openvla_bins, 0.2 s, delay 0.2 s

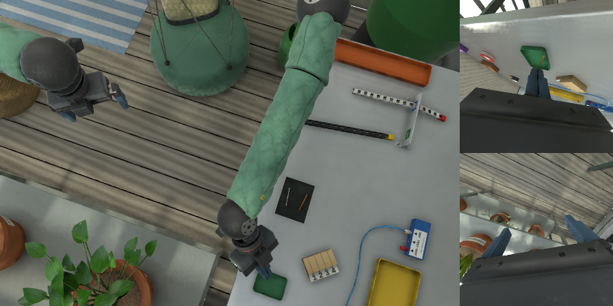R -299 -98 780, 1 24 97, 97 -25 5, 110. L 90 300 859, 36 76 55, 72 -60 35, 1. Camera 965, -1 -25 -97

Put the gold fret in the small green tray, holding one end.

128 128 128 128 128 128 255 136 140 129 128 128 128 0
